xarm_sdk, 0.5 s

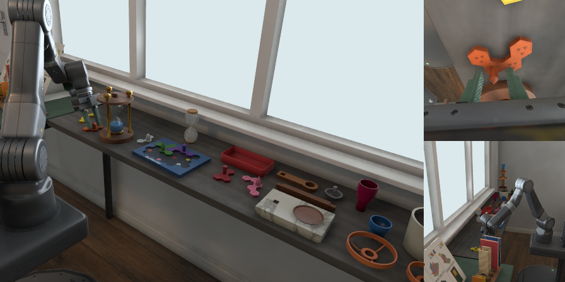R 484 247 29, 1 -37 -93, 100 3 0, 36. Base. Camera -320 -842 604, 77 48 -43, 57 -82 9
arm.set_servo_cartesian([484.4, 246.6, 29.1, -179.7, 21.8, 91.6])
arm.set_gripper_position(278)
base.move(0.0, 0.0, 0.0)

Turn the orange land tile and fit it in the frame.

arm.set_servo_cartesian([484.0, 246.4, 28.3, -179.7, 21.8, 91.6])
arm.set_gripper_position(0)
